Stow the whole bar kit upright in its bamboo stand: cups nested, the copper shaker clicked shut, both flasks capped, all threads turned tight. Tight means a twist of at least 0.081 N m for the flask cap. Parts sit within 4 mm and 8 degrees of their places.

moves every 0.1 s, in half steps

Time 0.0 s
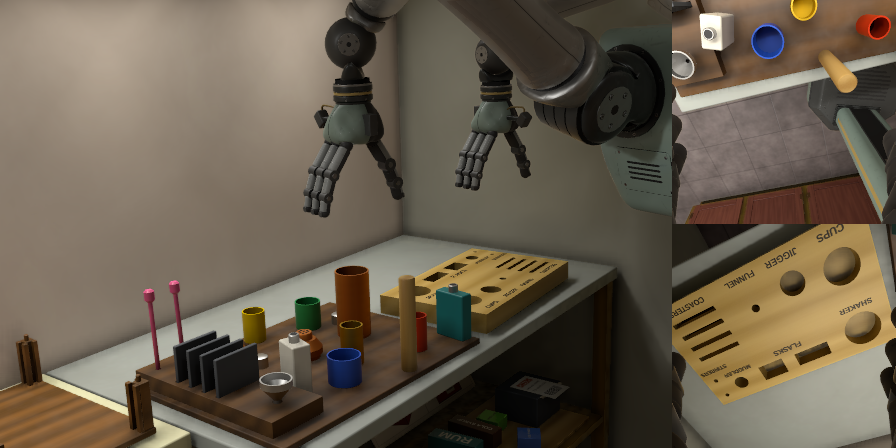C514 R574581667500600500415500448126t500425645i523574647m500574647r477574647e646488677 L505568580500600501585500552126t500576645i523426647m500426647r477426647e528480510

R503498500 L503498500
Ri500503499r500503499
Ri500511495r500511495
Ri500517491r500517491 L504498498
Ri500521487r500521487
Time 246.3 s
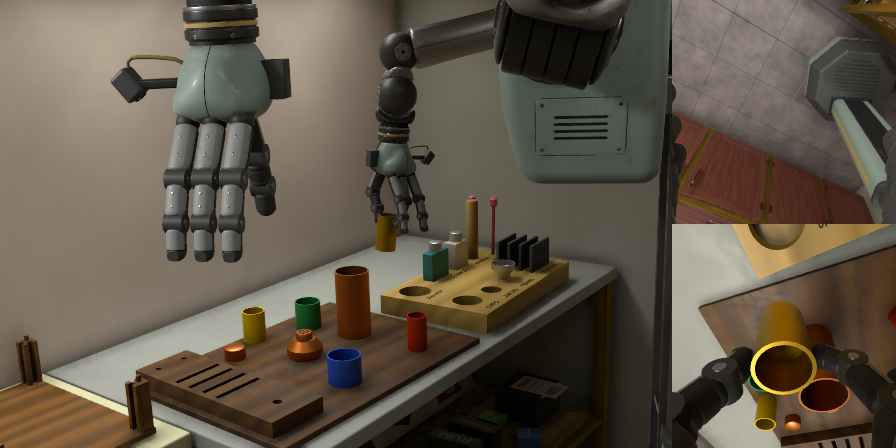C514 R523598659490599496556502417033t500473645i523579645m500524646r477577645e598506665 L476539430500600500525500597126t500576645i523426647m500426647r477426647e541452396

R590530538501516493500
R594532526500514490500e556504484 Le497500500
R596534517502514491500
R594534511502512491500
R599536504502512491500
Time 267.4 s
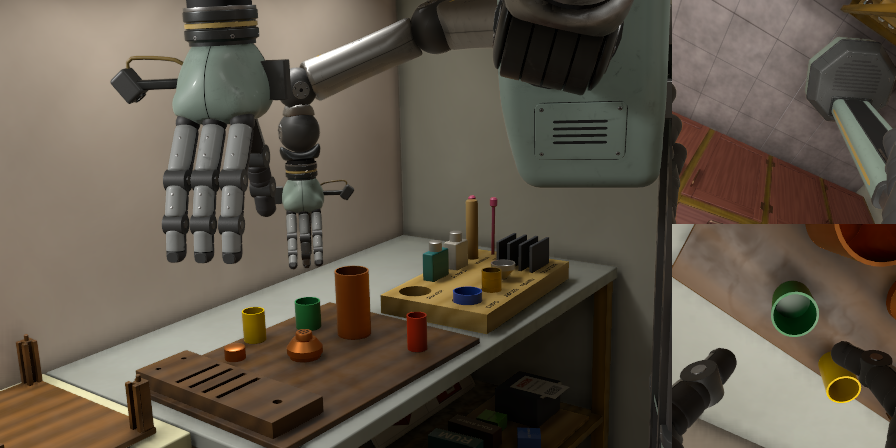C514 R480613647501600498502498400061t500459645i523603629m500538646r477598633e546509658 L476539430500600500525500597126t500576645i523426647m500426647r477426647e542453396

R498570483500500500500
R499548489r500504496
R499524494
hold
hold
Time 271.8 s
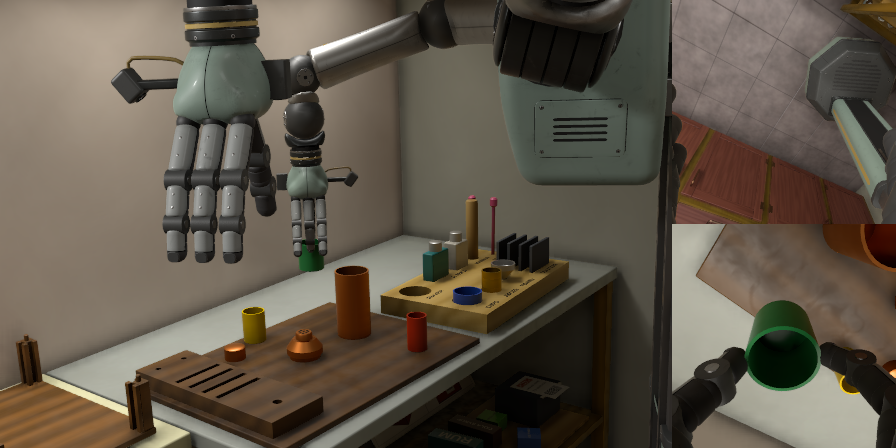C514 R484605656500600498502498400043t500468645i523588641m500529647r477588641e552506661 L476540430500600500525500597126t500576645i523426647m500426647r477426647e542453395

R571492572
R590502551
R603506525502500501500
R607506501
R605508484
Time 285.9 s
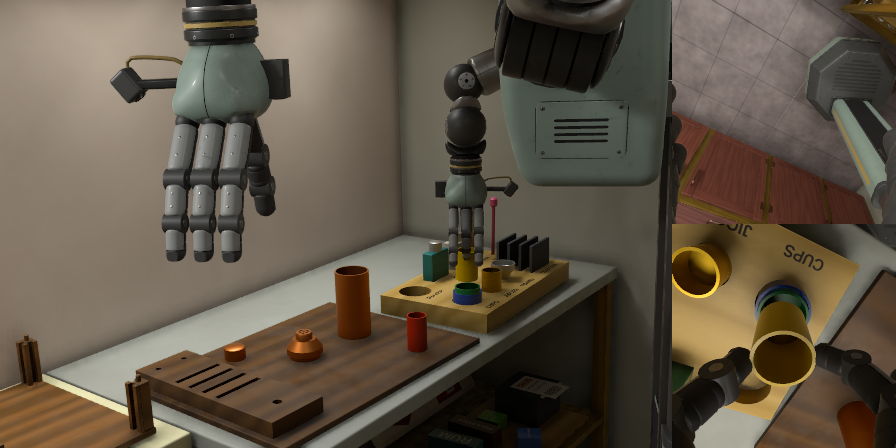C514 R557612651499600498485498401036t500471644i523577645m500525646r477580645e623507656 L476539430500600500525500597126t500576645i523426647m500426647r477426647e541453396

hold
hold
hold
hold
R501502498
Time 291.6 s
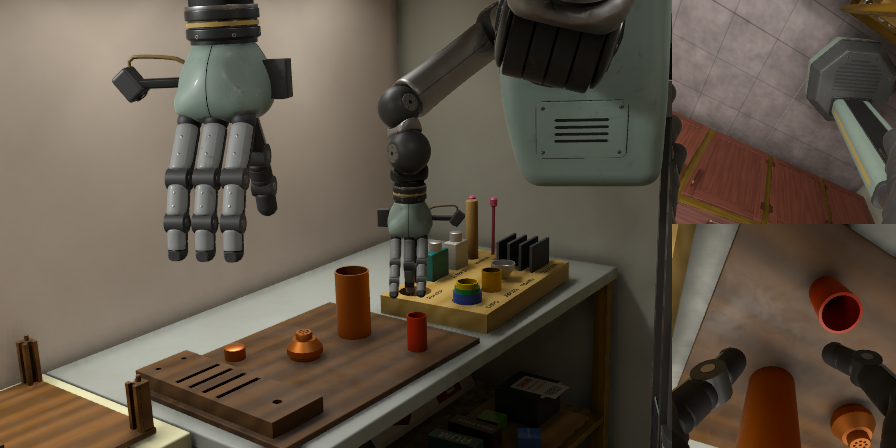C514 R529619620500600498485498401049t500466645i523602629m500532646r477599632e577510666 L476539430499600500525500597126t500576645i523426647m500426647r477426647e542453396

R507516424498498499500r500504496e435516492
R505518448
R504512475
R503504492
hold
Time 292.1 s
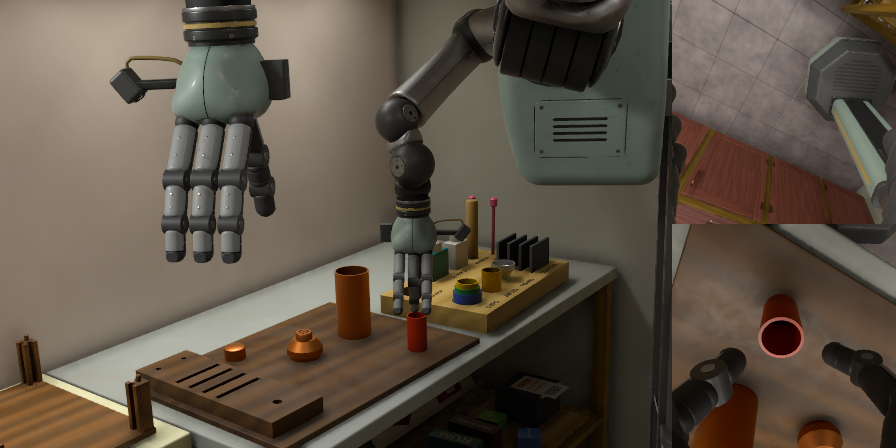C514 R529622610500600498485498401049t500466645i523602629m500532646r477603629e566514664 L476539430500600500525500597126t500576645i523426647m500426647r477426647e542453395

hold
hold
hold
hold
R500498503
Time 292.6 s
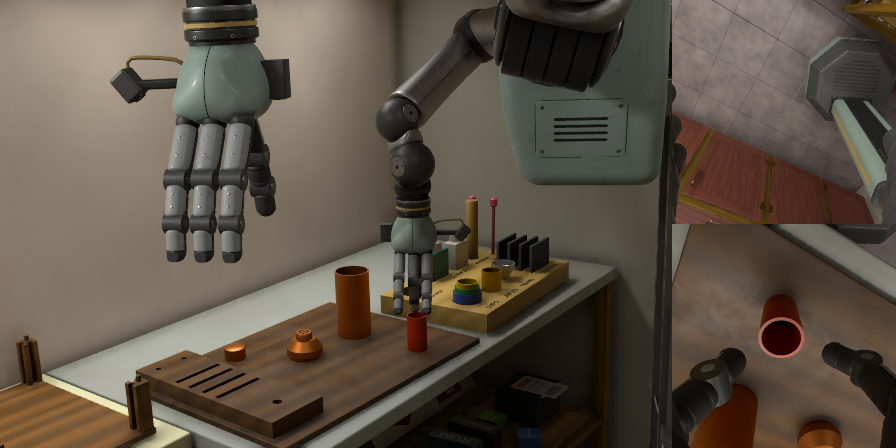C514 R529622610500600498485498401049t500466645i523602629m500532646r477603629e567514664 L476539430500600500525500597126t500576645i523426647m500426647r477426647e541453395

hold
R502500501
hold
hold
R503516500
R504532498499502502500
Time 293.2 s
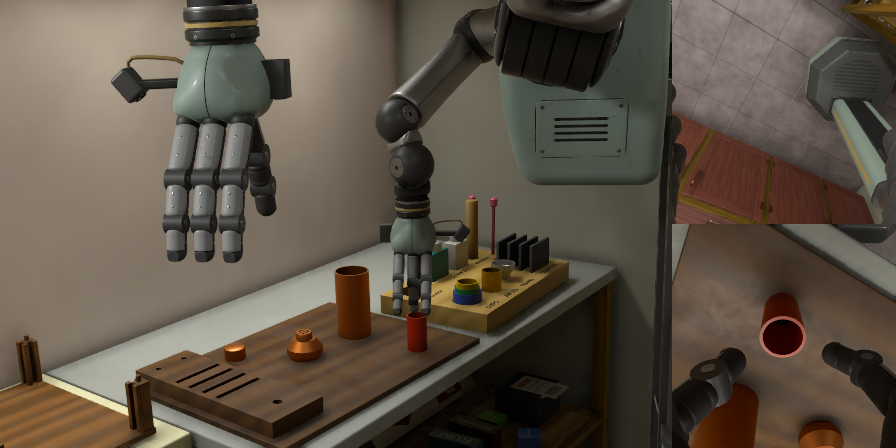C514 R529623610500600498485498401049t500466645i523602629m500532646r477603629e566514664 L476539430500600500525500597126t500576645i523426647m500426647r477426647e541453395

R504534498
R503526500
R503514500
hold
hold
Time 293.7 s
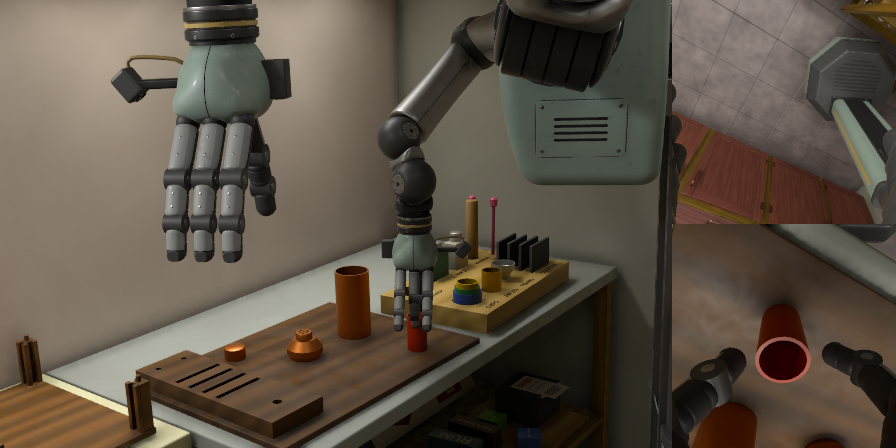C514 R529629610500600497485497401049t500466645i523602629m500532646r477603629e566517664 L476539430500600500525500597126t500576645i523426647m500426647r477426647e541453395

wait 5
Rt500503500m500497500
Rt500507500m500494500
Rt500510500m500490500
Rt500505500m500496500
Rt500504499i500499501m500494499r500498502
Rt500501500i500500499m500499500r500500501
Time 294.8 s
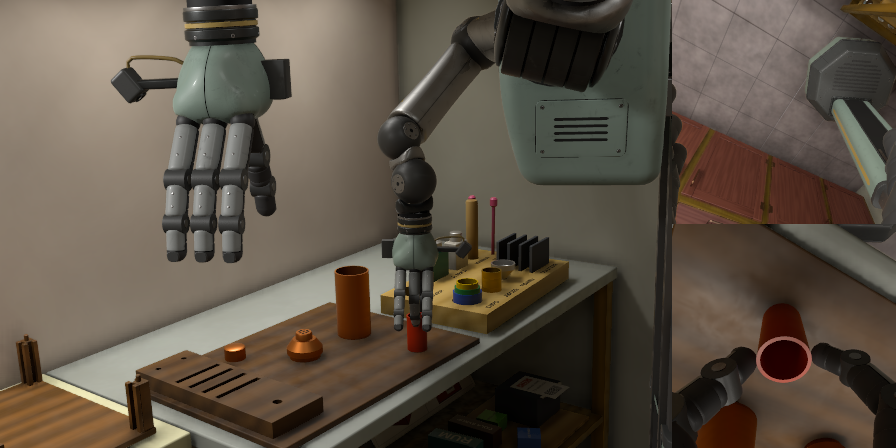C514 R529629610500600497485497401034t500473645i523602630m500525646r477602629e566517664 L476539430500600500525500597126t500576645i523426647m500426647r477426647e541453395

Rt500504500m500496500
Rt500502500i500500499m500497500
Rt500506499i500499500m500491498r500497502
Rt500509497i500498502m500485495r500495504
Rt500510497i500496503m500485495r500493505
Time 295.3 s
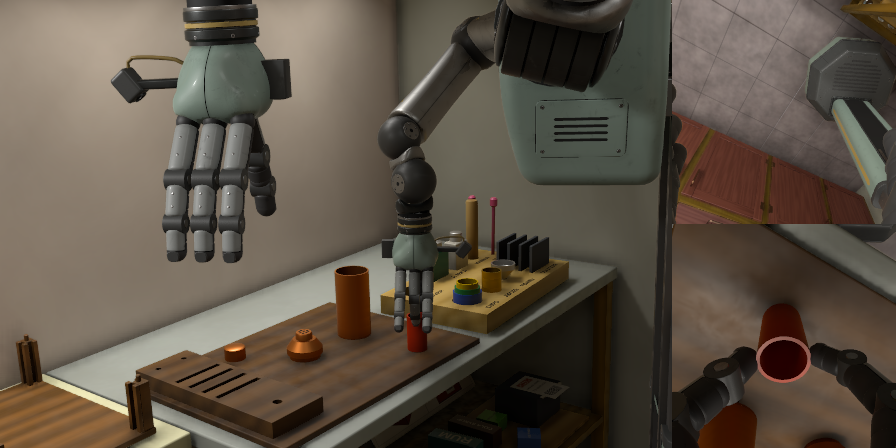C514 R529629610500600497485497401030t500475645i523596635m500523646r477597634e566517664 L476539430500600500525500597126t500576645i523426647m500426647r477426647e541453395

Rt500511497i500495504m500484495r500494504
Ri500495504r500496503
Ri500495504
Ri500497502r500501499
R502488504
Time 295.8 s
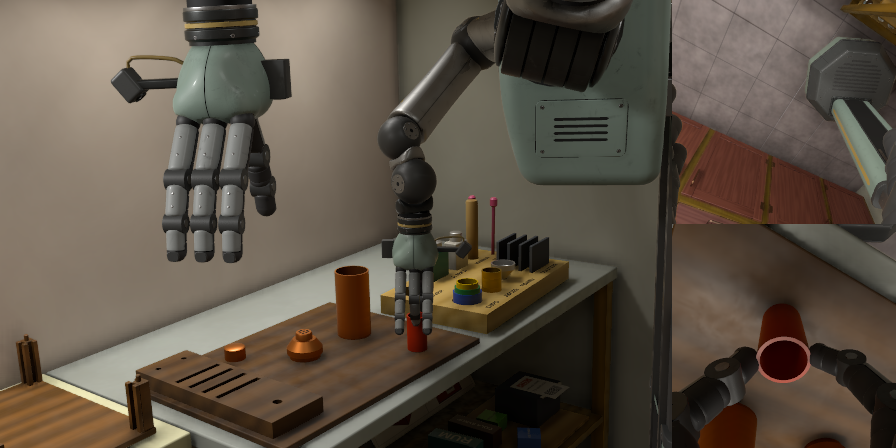C514 R529629610500600497485497401029t500475645i523589640m500522646r477589640e566517664 L476539430500600500525500597126t500576645i523426647m500426647r477426647e541453395

R502472514
R499458537
R498452567
R499454588
R500458600
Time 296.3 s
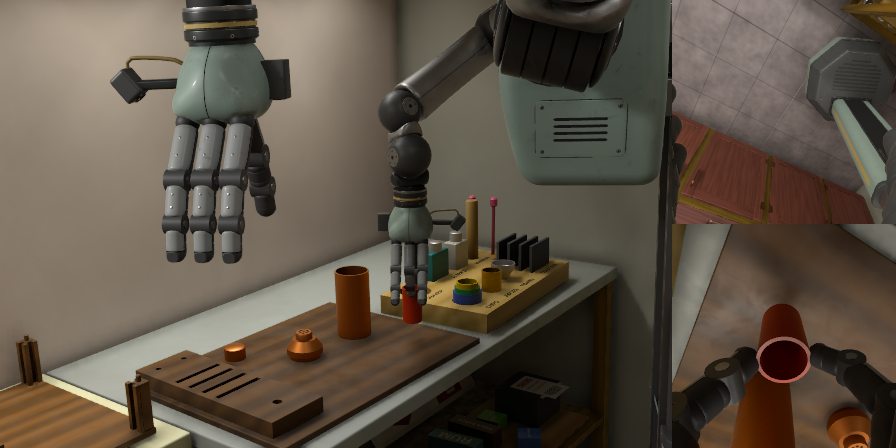C514 R528619624499600497485497401029t500475645i523587641m500522646r477585643e580511666 L476539430500600500525500597126t500576645i523426647m500426647r477426647e542453395

R509462601
R521462599501500498500
R543464588
R569468565e595498481
R592474542e610504470
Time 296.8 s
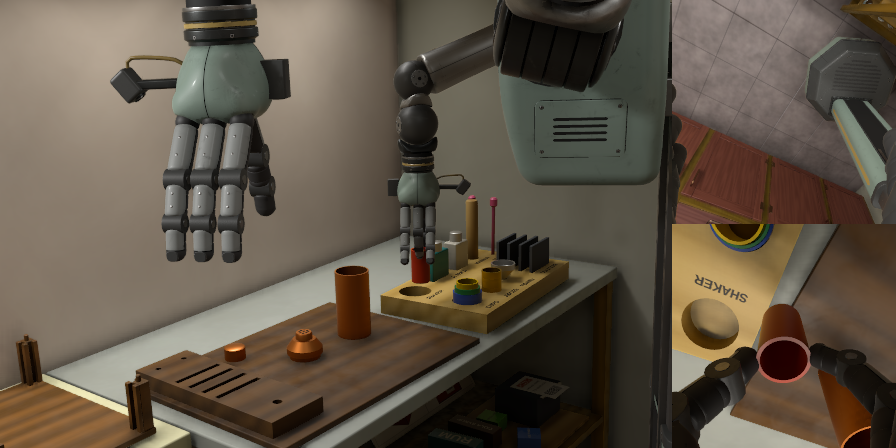C514 R537609648500600497485497401029t500475645i523587641m500522646r477585643e603508663 L476540430500600500525500597126t500576645i523426647m500426647r477426647e542453396

R600480518
R588494501
R568508495e556488475
R537512496
hold
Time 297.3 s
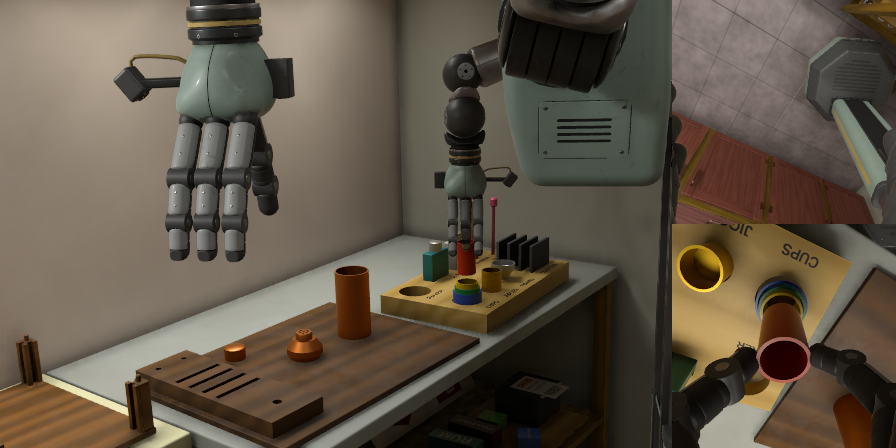C514 R557608650500600497485497401029t500475644i523587641m500522646r477585643e623507656 L477539430499600500525500597126t500576645i523426647m500426647r477426647e541453396

hold
hold
R504498498
R504500498
R504506498
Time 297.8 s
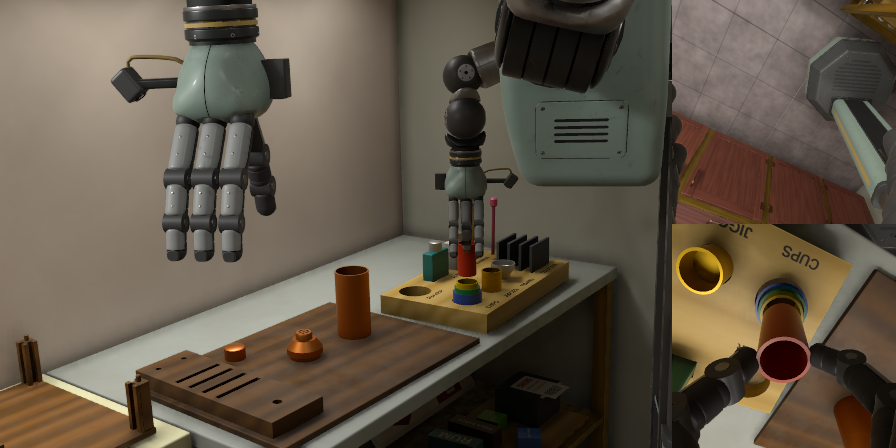C514 R557609650500600497485497401029t500475645i523587641m500522646r477585643e624507656 L476539430500600500525500597126t500576645i523426647m500426647r477426647e541453396

R503510500
R501510498
R501510498
R503510500
R503510500
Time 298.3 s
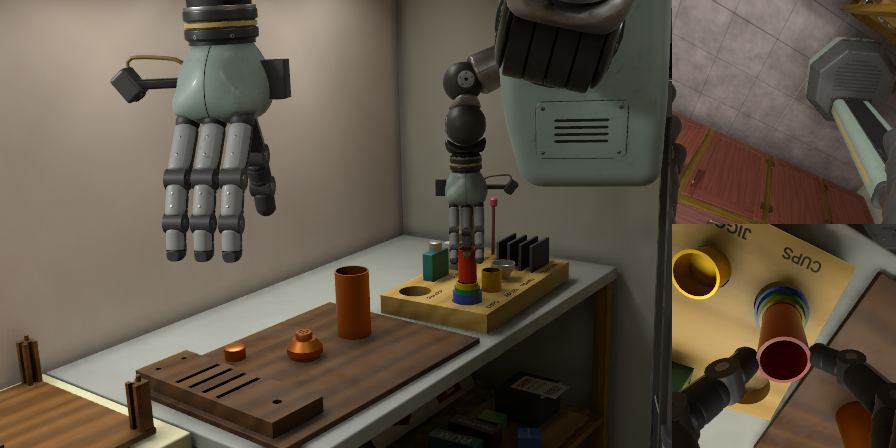C514 R557612650500600497484497401029t500475644i523587641m500522646r477585643e622507656 L476539430500600500525500597126t500576645i523426647m500426647r477426647e541453396

R501510498
R501508498
R501508498
R501510498
R503510500
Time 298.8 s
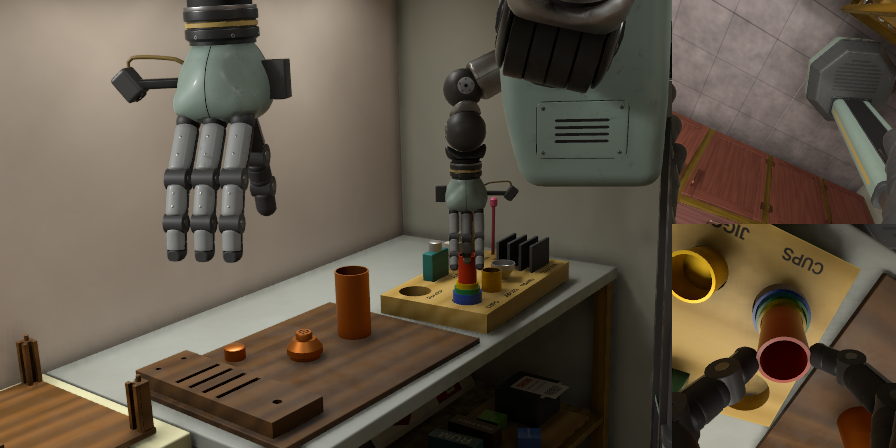C514 R557615650500600497485497401029t500475645i523587641m500522646r477585643e621507657 L476539430500600500525500597126t500576645i523426647m500426647r477426647e541453396

R503510500
R501510498
R501510498
R501508498
R503508500
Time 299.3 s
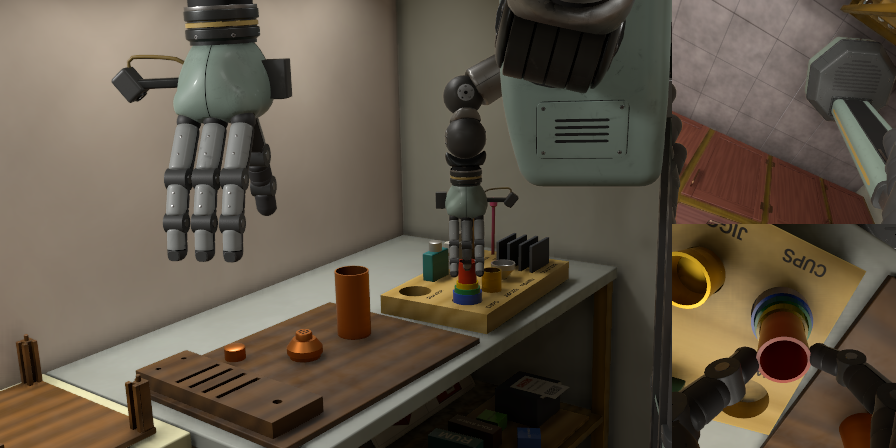C514 R557618650500600497485497401029t500475644i523587641m500522646r477585643e619507658 L476539430500600500525500597126t500576645i523426647m500426647r477426647e541453396

R503510500
R503510500
R501510498
R501510498
R501510498
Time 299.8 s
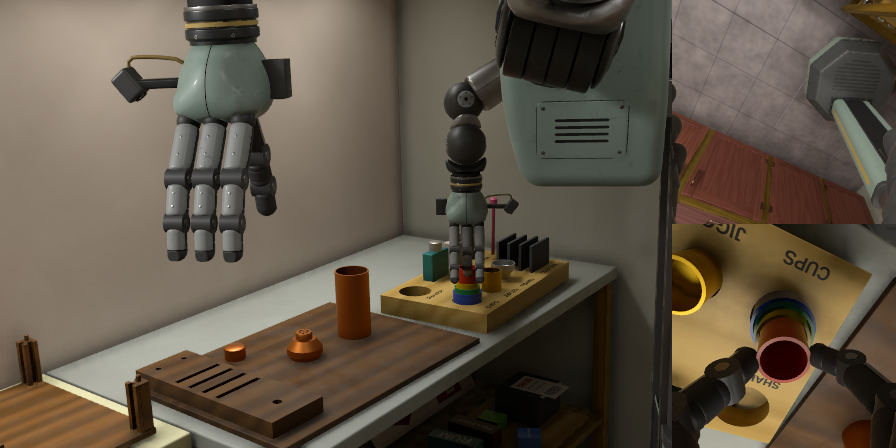C514 R558621650500600497484497401029t500475645i523587641m500522646r477585643e618507658 L476539430500600500525500597126t500576645i523426647m500426647r477426647e541453396

R501510498
R503508500
R503508500
R501510498
R501510498
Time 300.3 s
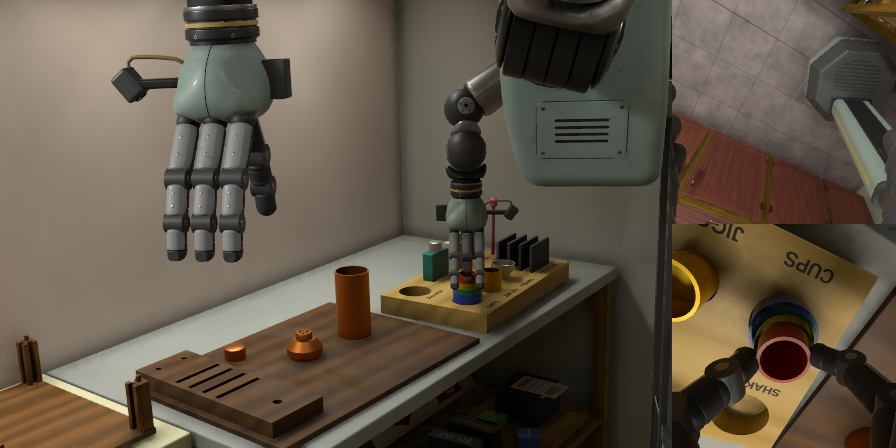C514 R558624650500600497485497401029t500475644i523587641m500522646r477585643e616507659 L476539430500600500525500597126t500576645i523426647m500426647r477426647e541453396

R501510498
R500506500
R501498498
hold
R503500500
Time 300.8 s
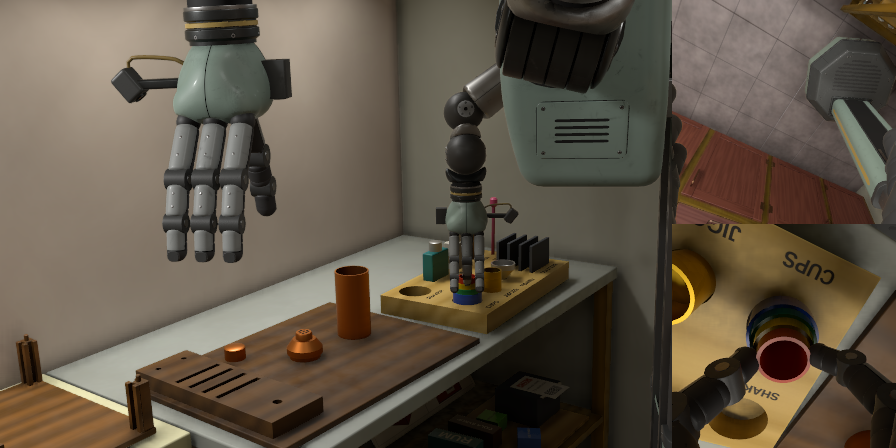C514 R557625650500600497485497401029t500475645i523587641m500522646r477585643e615507659 L476539430500600500525500597126t500576645i523426647m500426647r477426647e541453396

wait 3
Rm500485495
Rt500505499i500501500m500493498r500502499
R503500500500502500500t500499500m500500501r500501500
Rm500501500
Rt500499500
R500500500t500499500m500501500r500499500
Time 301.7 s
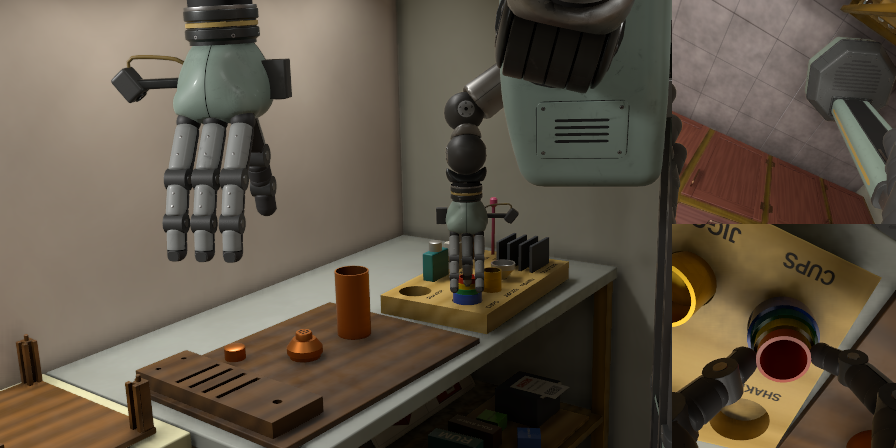C514 R558625650500600497484497401033t500474645i523588641m500524646r477585642e615507659 L476539430500600500525500597126t500576645i523426647m500426647r477426647e541453396

R500498500t500498500i500502499m500502500r500502499
R501496498t500494500i500502499m500506500r500503498
R501490498t500491500i500508494m500510500r500511493
R500476500500498500500t500489500m500511500r500511492
R494462501t500488500i500505496m500512500r500509493
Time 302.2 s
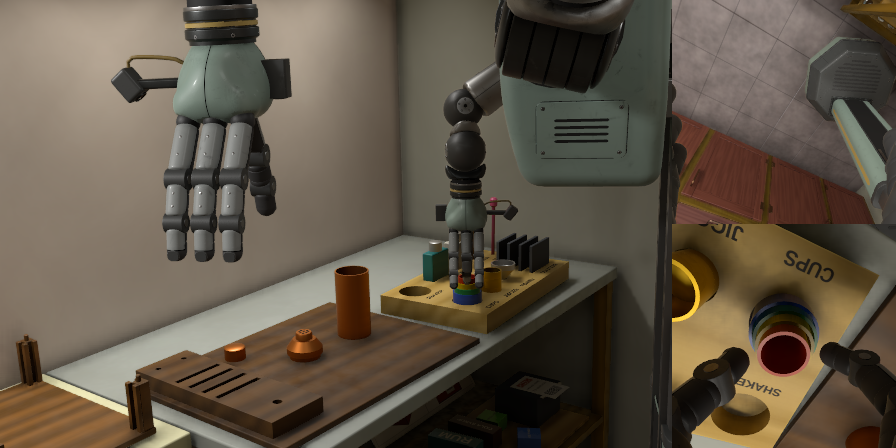C514 R557623651500600497484497401049t500466645i523592638m500533646r477591638e616507659 L476539430500600500525500597126t500576645i523426647m500426647r477426647e541453396

R470450509500498500500t500487500i500510491m500512500r500505496
R439444518t500489500m500510500r500506495
R414452524r500507494
R402464527i500507494
R395470523i500507494
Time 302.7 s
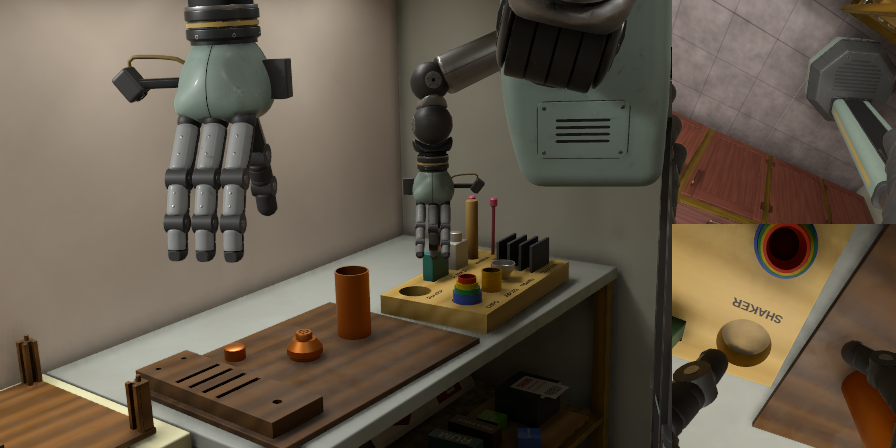C514 R540611656500600497485497401074t500453645i523598633m500545646r477601630e605507663 L476539430500600500525500597126t500576645i523426647m500426647r477426647e541453396

R395474516i500504496
R396480502502500501500i500503497
R397484485i500501499
R408490458e398496503
R425496430
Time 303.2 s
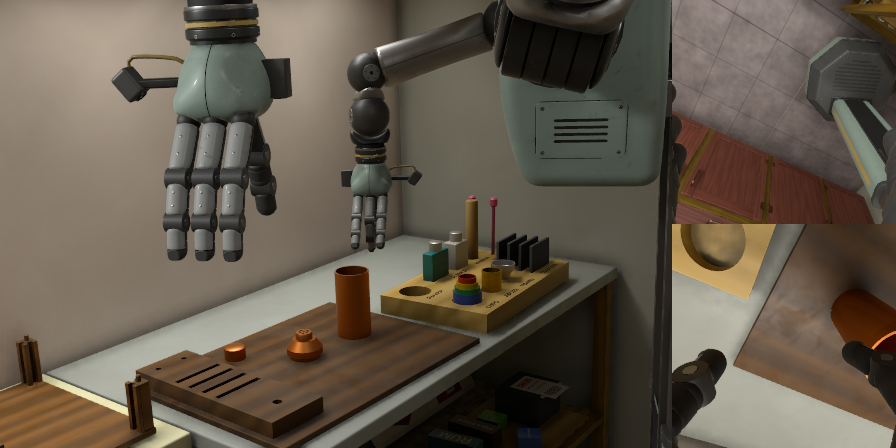C514 R511606654500600497485497401075t500453645i523603629m500546646r477602629e578508666 L476539430500600500525500597126t500576645i523426647m500426647r477426647e542453396

R446500414503500500500
R468504405
R484508424
R494514447
R498510473
